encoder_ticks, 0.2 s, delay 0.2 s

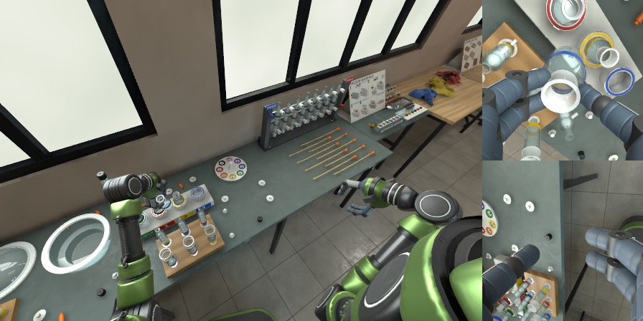R joints 59 4 134 68 -104 136, 391 -433 1109, 37 17 -91, -83 -38 -41, 41, tips 0 -29 145, 12 28 147, -12 28 147. L joints 4 10 114 20 -80 153, 579 219 1011, 13 -1 -99, 89 -43 13, 21, tips 0 20 144, 12 -19 146, -12 -18 146. Torso joints 687. Base. Camera 111 -15 1692, 66 -12 -74, -18 -98 0
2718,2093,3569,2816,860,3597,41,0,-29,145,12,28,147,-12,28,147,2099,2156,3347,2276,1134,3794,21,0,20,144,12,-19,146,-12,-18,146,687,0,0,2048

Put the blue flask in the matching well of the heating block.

2719,2092,3569,2818,859,3597,41,0,-30,145,12,29,147,-12,28,147,1980,2348,3048,2257,1175,3809,6,0,1,136,12,-1,139,-12,-2,140,687,0,0,2048
